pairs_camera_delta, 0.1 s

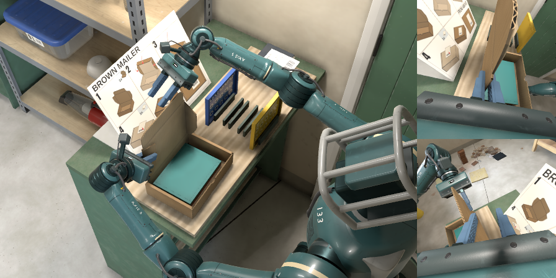R -143 -116 1457, -60 77 21, -63 -62 47, 38. L -165 48 1476, 46 -23 86, 84 44 -33, 8. Base. Camera 1393, 0 -59 -81

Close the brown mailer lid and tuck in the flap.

R: position x=-18 y=+37 z=-26 rotation rx=+0.7 ry=-0.7 rz=-2.7 | L: position x=-1 y=+3 z=+4 rotation rx=-0.6 ry=-0.2 rz=-0.1 grip=-1 | base forward=+0 left=+0 turn_left=+0.0
